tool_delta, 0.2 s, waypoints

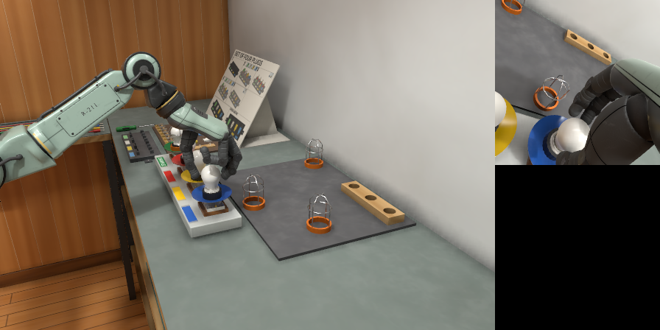R -94 384 869, 0 100 0, 100 0 8, 48, tips 20 23 148, 31 90 150, 8 89 150, -14 49 79. Base. Camera 512, -1 39 92, 100 3 0

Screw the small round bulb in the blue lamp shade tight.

R499500500499500469501t499501500i500499500m500500500r500500500 B500500500
